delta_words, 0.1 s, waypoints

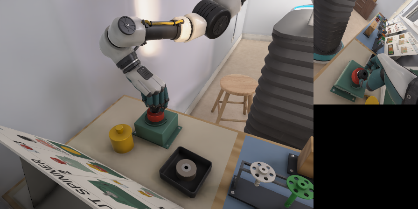R -33 370 469, 0 100 0, 85 0 -52, 22, tips 15 21 124, 15 73 125, 6 43 74, -10 41 66, -22 40 59. Base. Camera 486, -5 61 79, 100 8 0

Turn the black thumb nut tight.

R right 0 tipaway 0 close 1t500503500i500498500m500500500r500500500l501500499 B500500500
